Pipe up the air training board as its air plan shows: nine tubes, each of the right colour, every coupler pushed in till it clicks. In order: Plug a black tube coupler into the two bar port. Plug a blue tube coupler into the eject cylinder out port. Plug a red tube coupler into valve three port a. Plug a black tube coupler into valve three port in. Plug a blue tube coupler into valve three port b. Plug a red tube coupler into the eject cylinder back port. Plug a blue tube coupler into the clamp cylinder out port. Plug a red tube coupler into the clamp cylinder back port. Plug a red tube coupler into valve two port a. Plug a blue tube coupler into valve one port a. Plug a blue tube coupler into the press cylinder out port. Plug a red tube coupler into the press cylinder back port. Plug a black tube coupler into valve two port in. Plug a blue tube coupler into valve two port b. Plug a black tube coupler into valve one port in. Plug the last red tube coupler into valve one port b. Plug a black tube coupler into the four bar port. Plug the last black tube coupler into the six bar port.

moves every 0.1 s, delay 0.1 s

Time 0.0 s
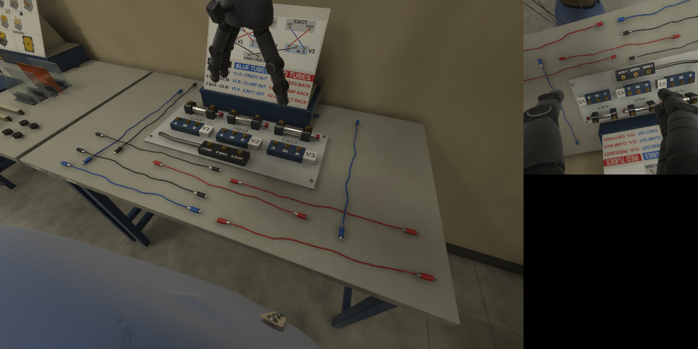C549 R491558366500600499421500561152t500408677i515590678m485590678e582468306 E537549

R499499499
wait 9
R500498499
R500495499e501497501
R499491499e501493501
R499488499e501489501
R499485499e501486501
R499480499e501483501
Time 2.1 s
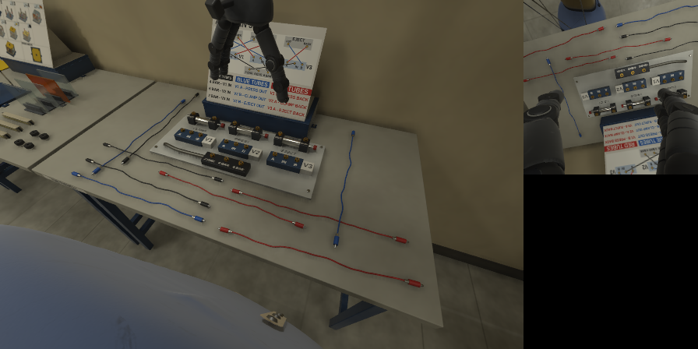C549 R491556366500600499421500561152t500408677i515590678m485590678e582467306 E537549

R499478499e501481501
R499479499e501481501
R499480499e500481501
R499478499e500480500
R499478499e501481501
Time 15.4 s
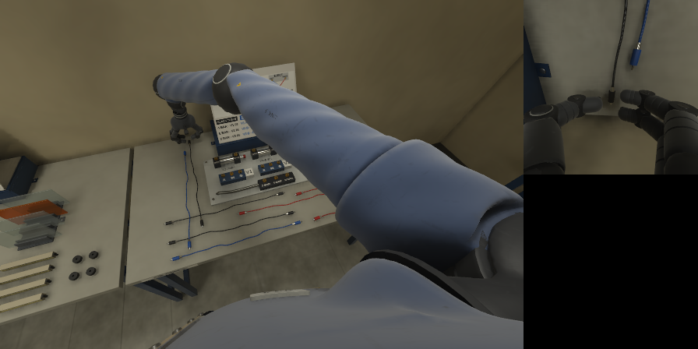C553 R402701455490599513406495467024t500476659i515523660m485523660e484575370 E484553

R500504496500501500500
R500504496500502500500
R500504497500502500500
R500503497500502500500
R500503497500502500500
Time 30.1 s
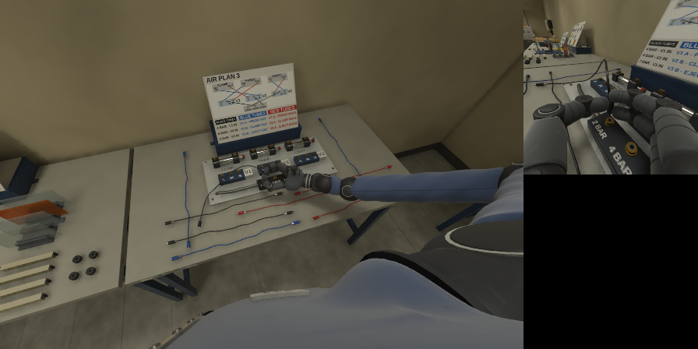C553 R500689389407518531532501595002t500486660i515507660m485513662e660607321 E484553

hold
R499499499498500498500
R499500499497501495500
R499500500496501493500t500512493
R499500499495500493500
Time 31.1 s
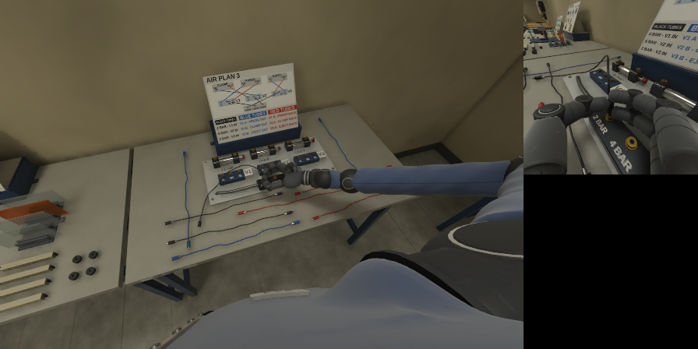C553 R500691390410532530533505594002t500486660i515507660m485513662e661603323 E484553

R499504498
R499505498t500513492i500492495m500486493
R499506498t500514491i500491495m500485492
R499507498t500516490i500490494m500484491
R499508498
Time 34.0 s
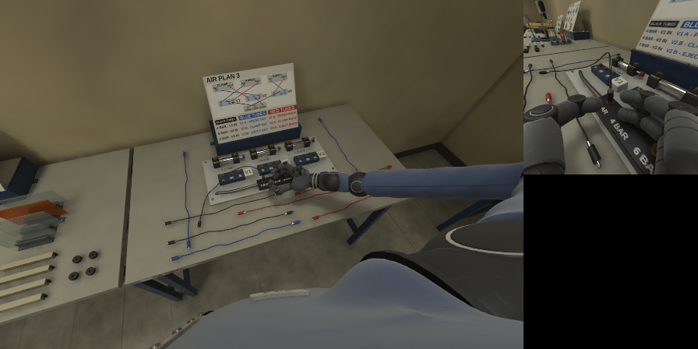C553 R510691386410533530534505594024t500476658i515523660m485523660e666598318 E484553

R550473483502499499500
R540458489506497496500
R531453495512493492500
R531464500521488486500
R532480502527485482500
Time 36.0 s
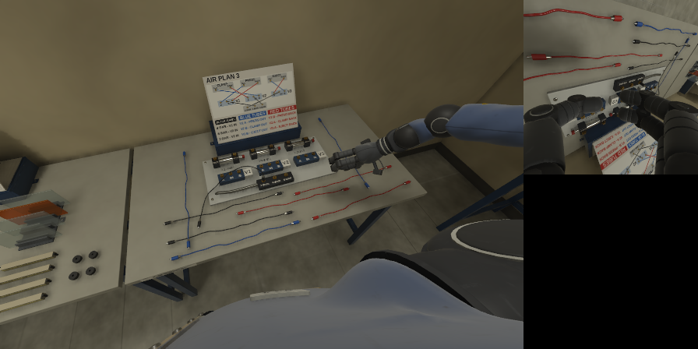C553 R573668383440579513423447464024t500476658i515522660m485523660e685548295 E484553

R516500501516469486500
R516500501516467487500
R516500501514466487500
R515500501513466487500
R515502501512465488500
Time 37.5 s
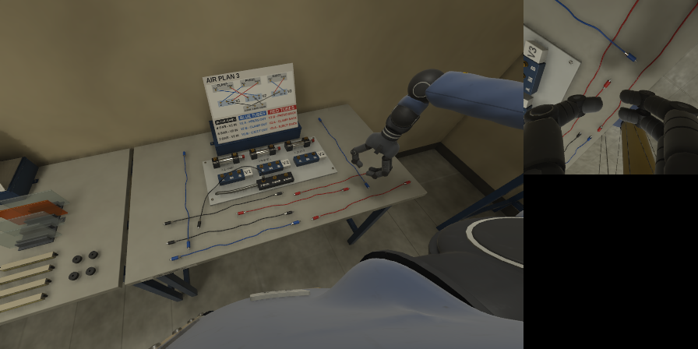C553 R603675385487599492579505438024t500476658i515522660m485523660e679562310 E484553

R520519501499463493500
R520524501498465494500
R519531501497470495500
R516535501497477496500
R512534500498487498500
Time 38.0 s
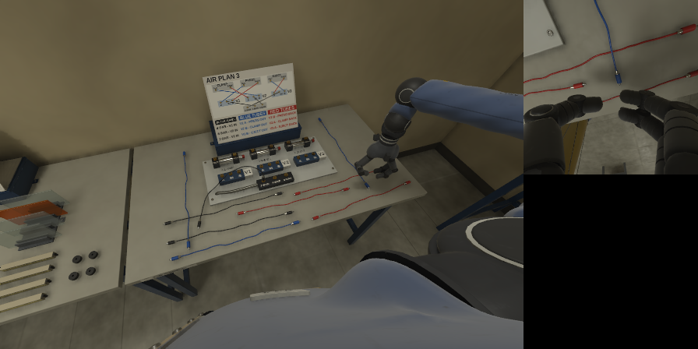C553 R615687386503599486600497501024t500476658i515522660m485523660e675570317 E484553

R507530499500495499500
R503523499e497507503
R500514498e497504504
R499506499
hold
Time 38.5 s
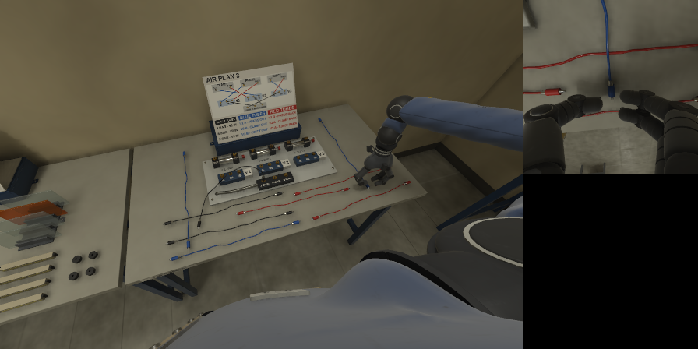C553 R619702386507599485599495513024t500476658i515522660m485523660e672575319 E484553

hold
hold
R499500499500499500500
R499502501500498500500
R499502502500497500500
R499502503500495500500
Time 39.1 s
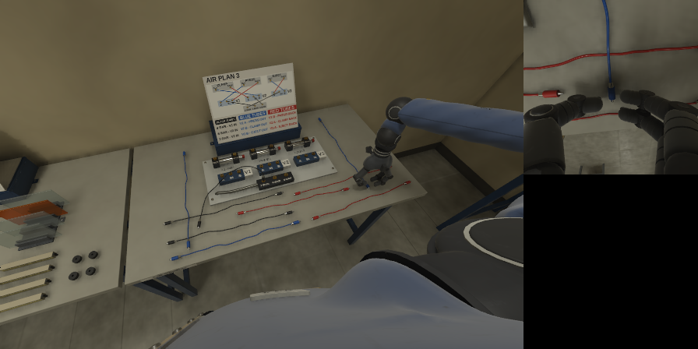C553 R619703387507599485599495515024t500476658i515522660m485523660e672575320 E484553

R499502503500495500500
R499501503501495500500
R500501503501495500500
R500502503500495499500
R499502502500496499500
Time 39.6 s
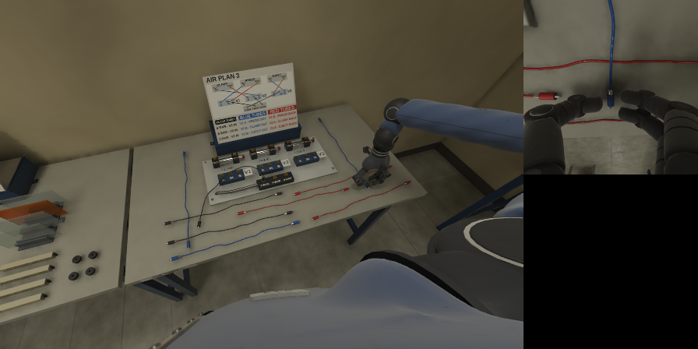C553 R619705389508599486597495524024t500476658i515522660m485523660e671577321 E484553

R498503501
R499503500500499500500
R499504499
R499504499
R499504499
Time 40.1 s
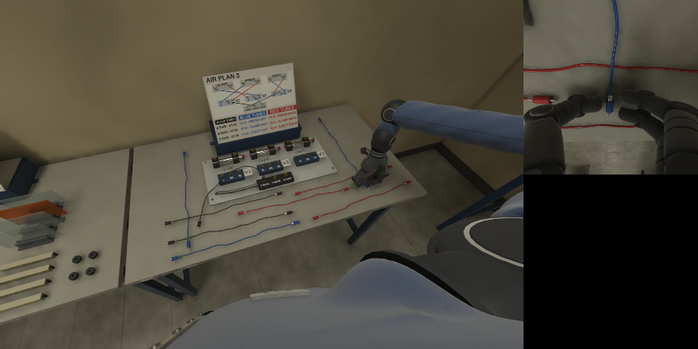C553 R619708390509599486596495528024t500476658i515522660m485523660e669579322 E484553

R500503499
R500503499
R500498499
Rt500499501i500501502
hold
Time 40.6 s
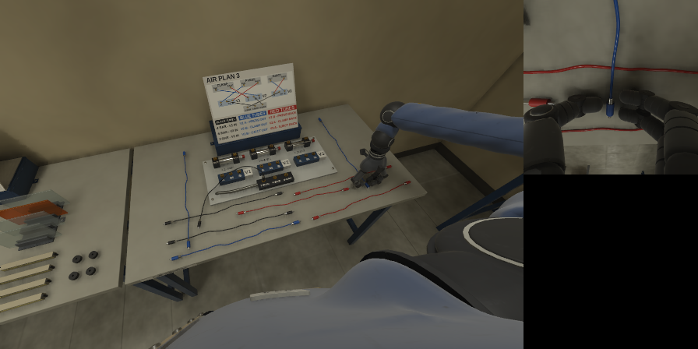C553 R619709390509599486596495528024t500476658i515522659m485523660e669579323 E484553

R499498498
hold
hold
hold
R500498497
hold
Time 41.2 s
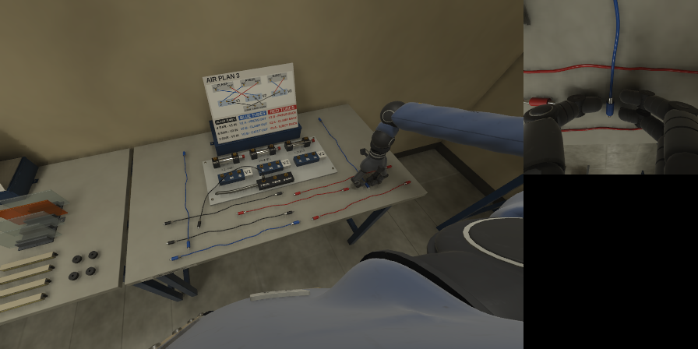C553 R619709390509599486596495528025t500476659i515523660m485523660e669579322 E484553

hold
hold
Rt500505500i500495500m500496500
hold
Ri500495500m500496501
Rt500503500i500495500m500496501
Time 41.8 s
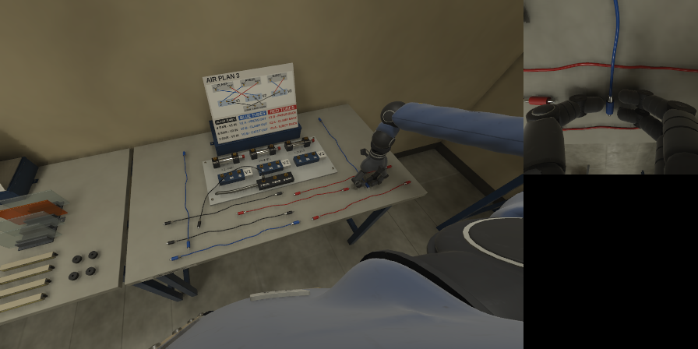C553 R619709390509599486596495528018t500479659i515519660m485520660e669579322 E484553

Rt500503500i500495500m500495500
Rt500503500i500495500m500495500
Rt500504500i500495500m500495500
Rt500504500i500495500m500495500
Rt500499500i500495500m500499500
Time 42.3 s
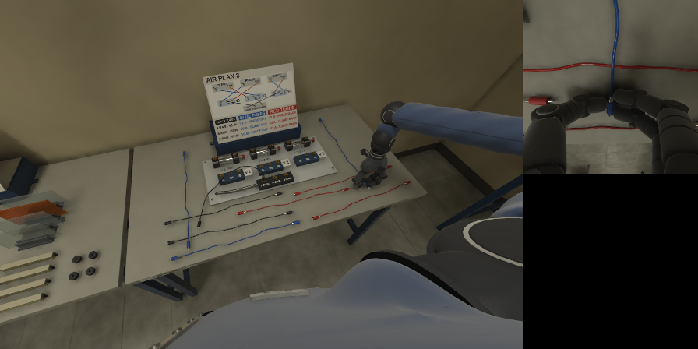C553 R619709390509599486596495528007t500484659i515512660m485514660e669579322 E484553

R499500499t500502498i500498499m500497498
Rt500504497i500497498m500496498
hold
R499500499
Rt500505498i500497499m500496498
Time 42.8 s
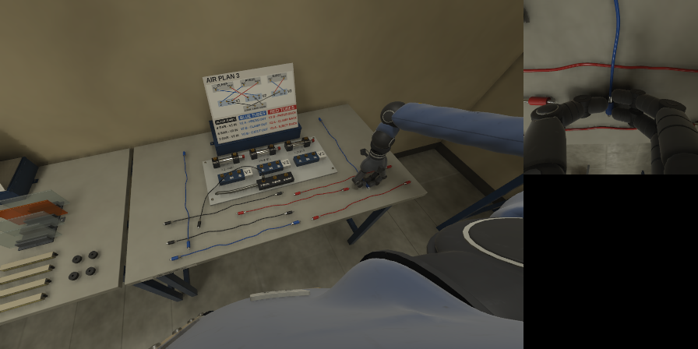C553 R619709390509599486596495528005t500484658i515510660m485512660e669579322 E484553

R499500499
hold
R499501499t500506497i500496498m500495497
hold
hold
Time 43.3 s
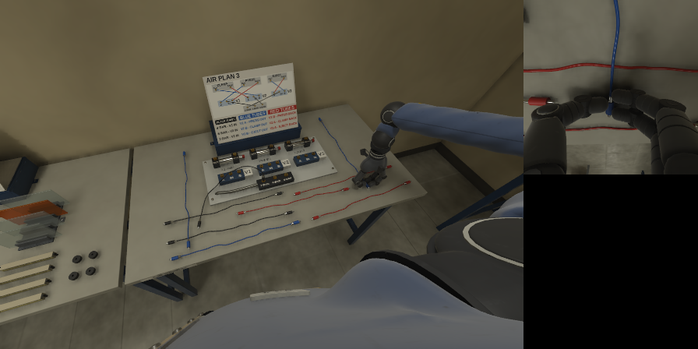C553 R619709390509599486596495528004t500485658i515510659m485512660e669579323 E484553

R499500499t500507496i500495498m500494497
hold
hold
Rt500508496i500494498m500492497
hold
Rt500509495i500493497m500492496
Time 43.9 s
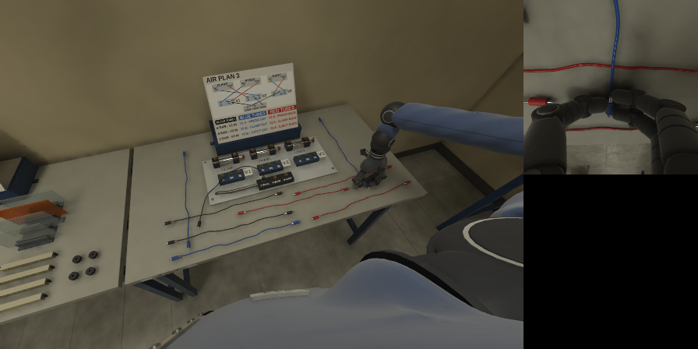C553 R619709390509599486596495528004t500485658i515510659m485513660e669579322 E484553

hold
hold
R499488499t500511494i500492496m500491495
R497475500501501500500
R493462502502506501500t500512494i500491496m500490495e506484496
R488456505503512501500e506483496
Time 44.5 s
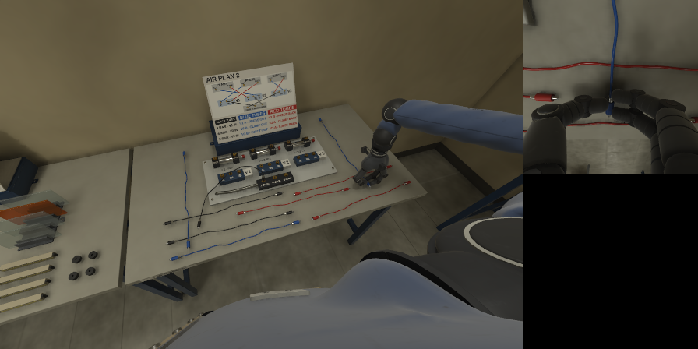C553 R619704390509599487596495527004t500485658i515510659m485512660e670577321 E484553

R485456508505523502500t500513493i500490495m500488494e506484495
R482461510507532504500
R481469510507536506500t500514491i500489494m500487493
R482475510507537507500
R483480510506538508500
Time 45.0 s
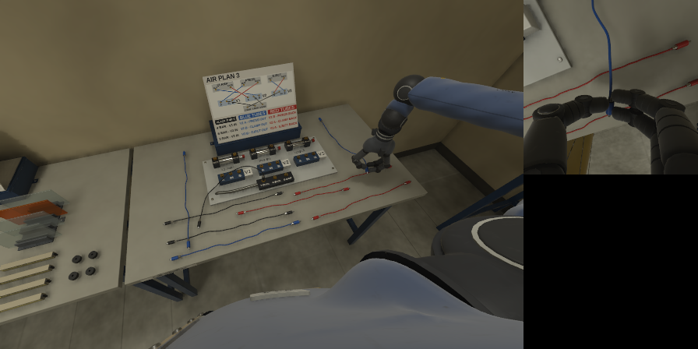C553 R611684395500600496598499480003t500486659i515510660m485513661e675568317 E484553

R483483510505537508500
R483487509504537509500
R483488509503537511500
R484489508502537512500
R484490508501536513500
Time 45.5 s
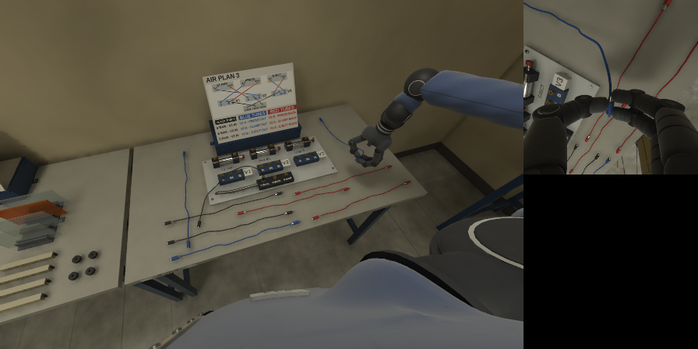C553 R601675402486599509560515422003t500486659i515510660m485513661e678563311 E484553

R485491508500536514500
R485493509500536515500
R485494508498535516500
R485494508497534517500
R485495507497534517500
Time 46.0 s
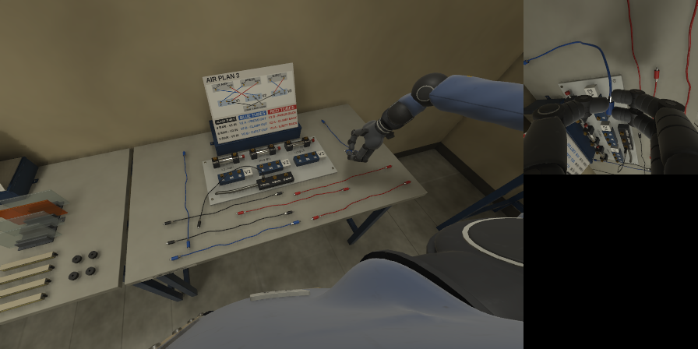C553 R592672408472594522492520402003t500486659i515510660m485512661e681559306 E484553

R485496507496533518500
R485496508495533519500
R486496508494532520500
R486497507493531521500
R485497508492531522500
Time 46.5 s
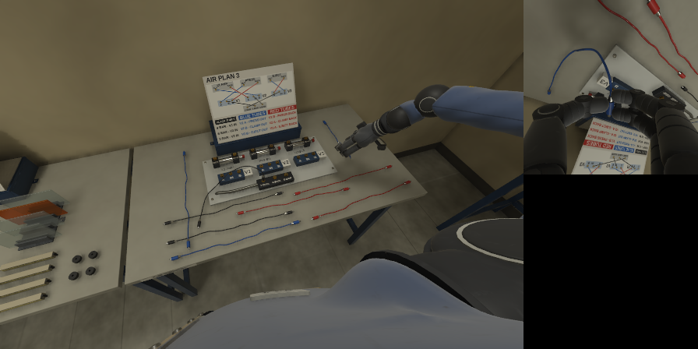C553 R584670413460585534432497427003t500486659i515510660m485512661e682557303 E484553

R485498508491530523500
R485499508490529524500
R485499507490528525500
R485499507489527525500
R485499508488526526500
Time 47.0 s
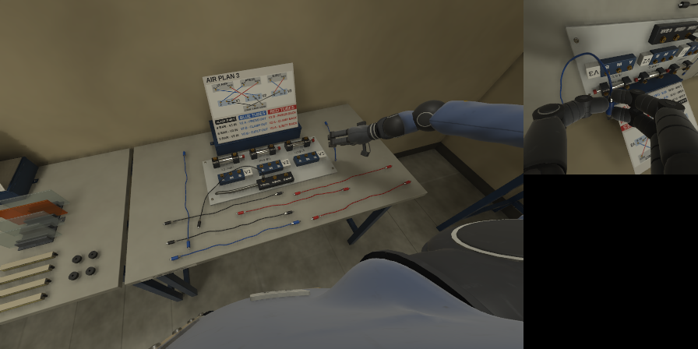C553 R576669418449573545414453478003t500486659i515510660m485512661e683558302 E484553

R484499509488525527500
R484499509487524527500
R484500508486523528500
R483500508486521528500
R483500509485520529500e495515508
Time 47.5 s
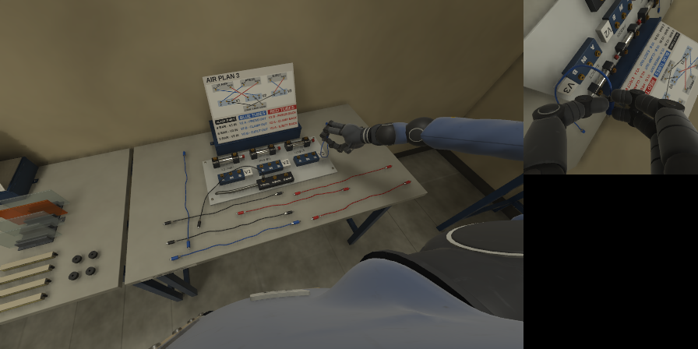C553 R567668424440558555449419530003t500486659i515509660m485512661e681563304 E484553

R483500510484519529500
R481500511484518530500
R481501510484516530500
R480501511484515531500
R479501512483514531500
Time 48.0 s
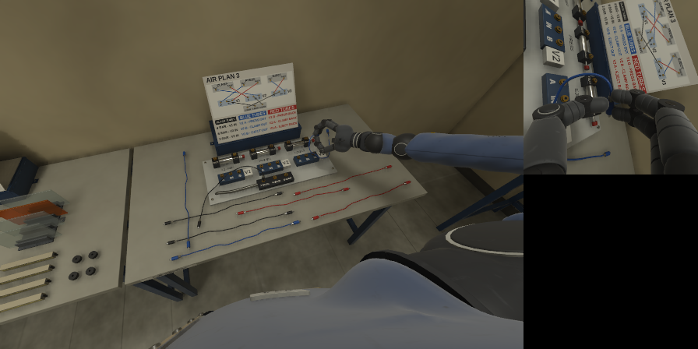C553 R557669430433541562512424564003t500486659i515509660m485512661e678574308 E484553

R477502513482512531500
R474503515482511531500
R471505517483510530500
R468509518484508528500e476544514
R468513519487506523500e474543515
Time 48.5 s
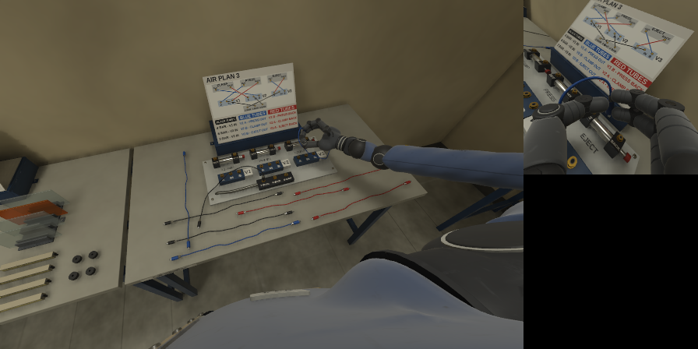C553 R544671439429522566560471574003t500486659i515509660m485512661e670593313 E484553

R474518516492504514500e475538512
R482523510497502507500e479531508
R491521504
R496516500
R499508499
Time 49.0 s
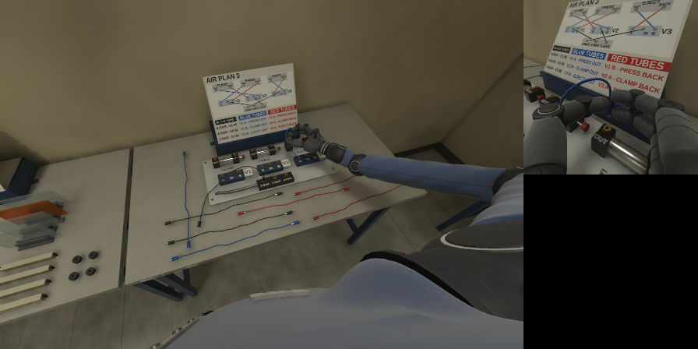C553 R533682447428514568568498573003t500486659i515509660m485512661e659611319 E484553

hold
hold
hold
R499499499
R499501499
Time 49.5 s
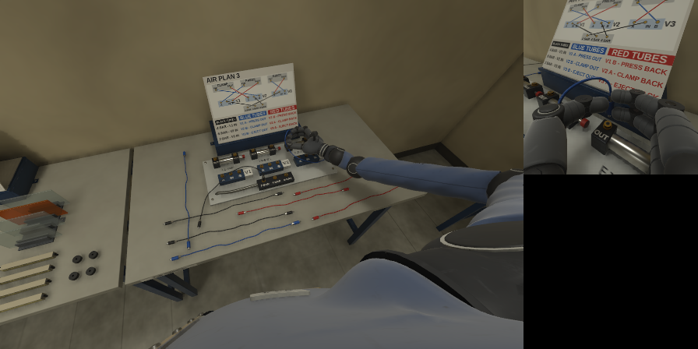C553 R533684447428514568569497573003t500486659i515509660m485512661e658612319 E484553

R498503500499500499500
R498504500
R498503500
R497503499500500499500
R497503500
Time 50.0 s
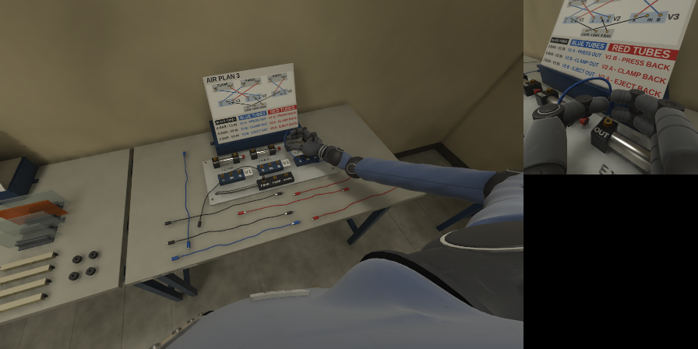C553 R532687447428515568569497573003t500486659i515509660m485512661e657614319 E484553

R498503500
R499503499
R499504498
R499504499
R499504499
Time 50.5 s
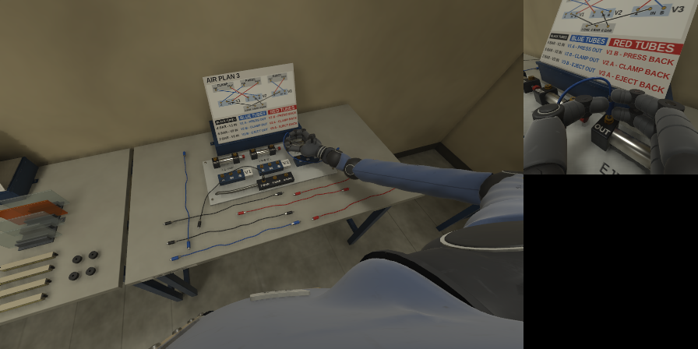C553 R531690448428516568568497573003t500486659i515509660m485512661e656615320 E484553

R499504498
R500505498
R500506498
R499507498
R499508498
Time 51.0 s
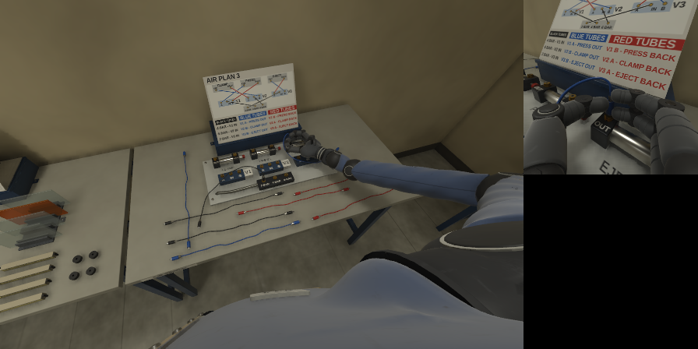C553 R532691448428515568569497573003t500486659i515509660m485513661e655617320 E484553

R500508498
R500509498
R499499499
hold
hold
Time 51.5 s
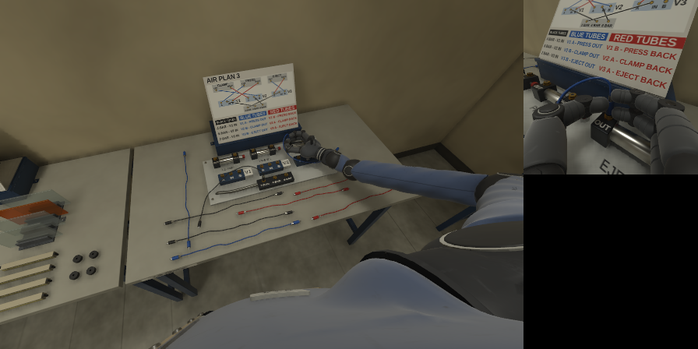C553 R531692449428516568569497573003t500486659i515509660m485512661e655617320 E484553

hold
hold
hold
R499498499
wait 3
Ri500489494
